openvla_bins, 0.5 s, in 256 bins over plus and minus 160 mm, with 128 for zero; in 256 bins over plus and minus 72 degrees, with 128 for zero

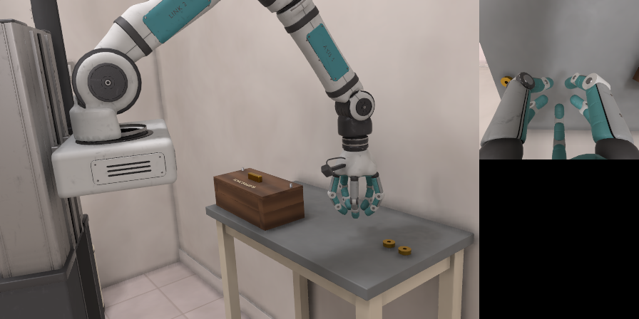R 285 118 1038, 8 97 25, 31 -26 91, 42, tips 0 -29 147, 27 -9 146, 17 23 146, -16 24 146, -28 -9 147. Base. Camera 463, -8 -97 -24

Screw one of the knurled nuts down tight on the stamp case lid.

174 166 93 126 111 124 68 128 128 128 128 128 128 128 128 128 128 128 128 128 128 128 128 128 128
